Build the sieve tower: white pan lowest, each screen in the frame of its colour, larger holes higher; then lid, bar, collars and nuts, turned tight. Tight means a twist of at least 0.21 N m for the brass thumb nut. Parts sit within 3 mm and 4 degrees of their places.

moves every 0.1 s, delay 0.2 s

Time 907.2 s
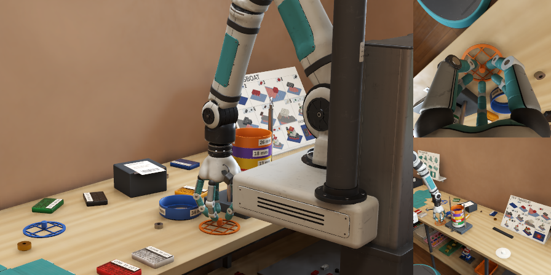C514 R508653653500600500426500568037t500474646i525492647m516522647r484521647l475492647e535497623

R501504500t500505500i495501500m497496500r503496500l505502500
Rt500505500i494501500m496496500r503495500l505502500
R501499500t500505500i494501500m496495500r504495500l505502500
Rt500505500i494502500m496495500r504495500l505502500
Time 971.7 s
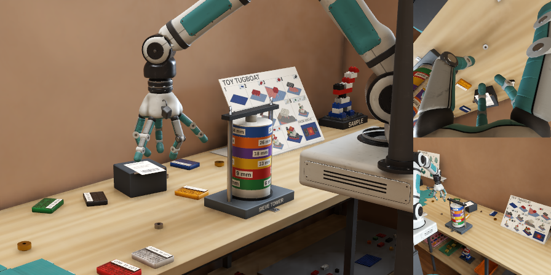C514 R472617653501600500426501567054t500464647i613464629m521529647r479528646l388463629e555498638

R500545498
R501534499
R501522500
R501510500
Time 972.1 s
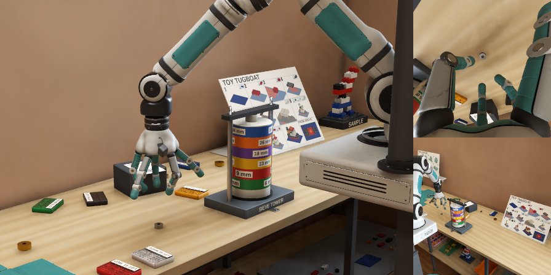C514 R471636652501600500426501567054t500464647i613464629m521529647r479528646l388463629e547505639

hold
R502499500
hold
R501499501
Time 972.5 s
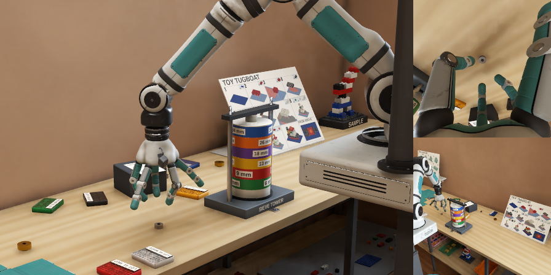C514 R471640652500600500426500567054t500464647i613464629m521529647r479528646l388463629e544508640

hold
R501499500
hold
R501500500t500502500m498498500r501499500
R501507500t500506500m496495500r503496500
R501516500
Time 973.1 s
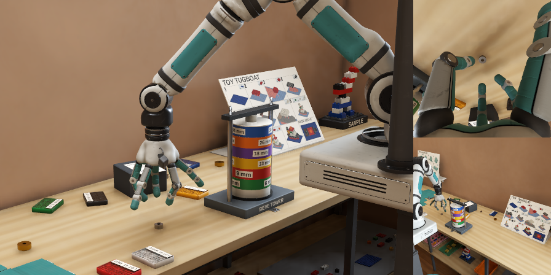C514 R470640652500600500426500567054t500464647i613464629m521529647r479528646l388463629e544508640

R501522500t500506500m497495500r503496500
R501524501t500506500m496495500r503496500
R502523501t500505500m496495500r503496500
R501520500t500506500m496495500r503496500
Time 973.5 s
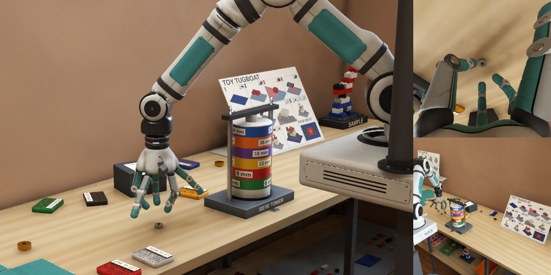C514 R470647653501600500426500567043t500470647i613464629m517524647r482524646l388463629e541511640

R501514500t500506500m496495500r503496500
R501509500t500506500m496495500r503496500
R501504500t500506500m496495499r503496500
Rt500506500m496494499r503496500
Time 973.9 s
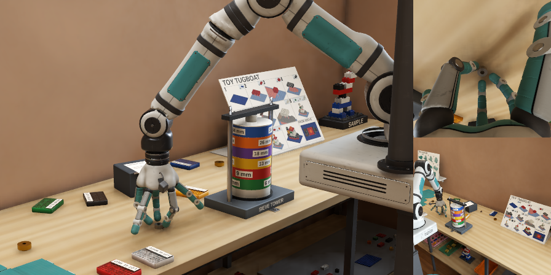C514 R470656653501600500426500567028t500479647i613464629m513518647r486519647l388463629e536517641

R502500500t500506500r503496500
Rt500501500m500499500r503496500
Rt500500499r503496500
Rt500505498m498496498r502498499
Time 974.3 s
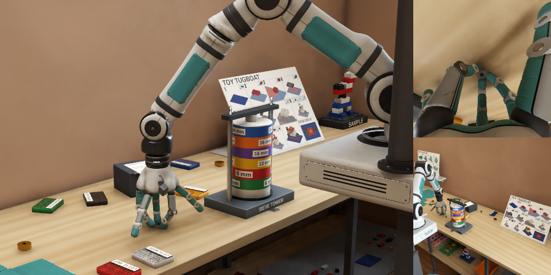C514 R470657653500600500426500567018t500484648i613464629m510514647r489515647l388463629e536517641

Rt500510495i496501503m495493496r503496496l503501503
Rt500514493i494502505m493491494r505494495l505502505
Ri494502505m493490494r505492495l506502505
Ri494502505l506502505
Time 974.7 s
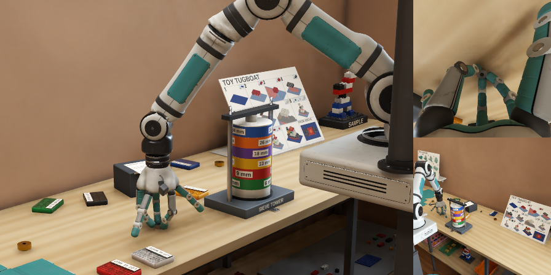C514 R470657653500600500426500567016t500485647i610464631m510513647r490514647l389464630e536517641

R501499500i494502505r506492495l506502505
R501495500i494502504l506502505
R501490500i494502504l506502504
R501480500i494502504l506502504
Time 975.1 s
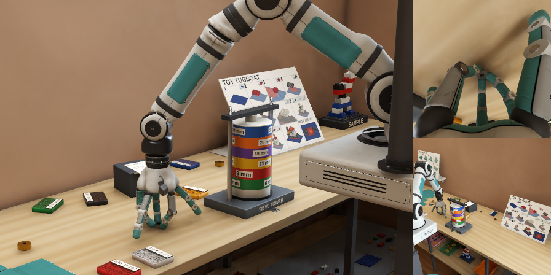C514 R470657653500600500426500567016t500485647i604466637m509513647r490514646l396466636e536517641

R502470500i493502504l505502503
R502459501i493502504l506502503
R503452501i493502504
R504449502i494502503m493491494l505502503
